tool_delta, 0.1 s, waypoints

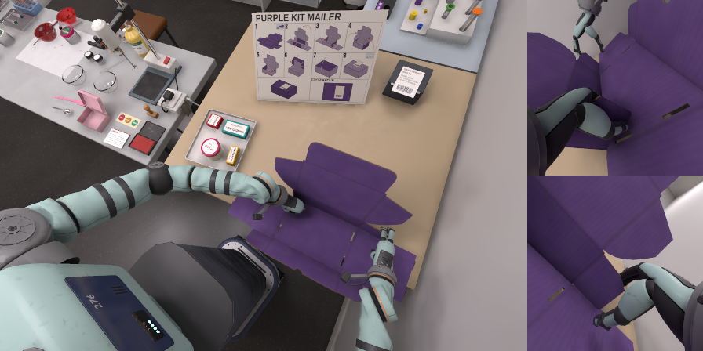R 245 768 40, 19 92 35, 42 -40 81, 60, tips 13 3 105, 18 76 105, 3 76 106. L 1 809 144, 0 100 0, -97 0 24, 0, tips 16 -30 104, 19 -41 105, 3 -40 104. Base. Camera 1623, -12 94 32, 99 13 0

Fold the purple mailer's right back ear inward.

R522459482511503493499t500500500i500500500m500500500 L498501516500499500501t497490497i498507497m500501498 B500500500
